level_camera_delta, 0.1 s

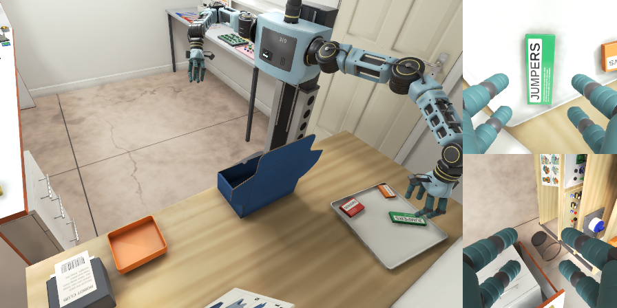R -138 561 1175, 2 82 -57, 39 -53 -75, 40, tips 19 -28 131, 19 28 131, -19 27 131, -19 -28 131. L 645 646 522, 0 100 0, 9 0 100, 58, tips 18 37 131, 19 -37 131, -19 -37 131, -19 37 131. Base. Camera 1513, 4 66 75, 100 -5 0

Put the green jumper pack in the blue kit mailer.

R500500500500500500501t500500500i500500500m500500500r500500500 L501515500500500500501t500500500i500500500m500500500r500500500 B500500500
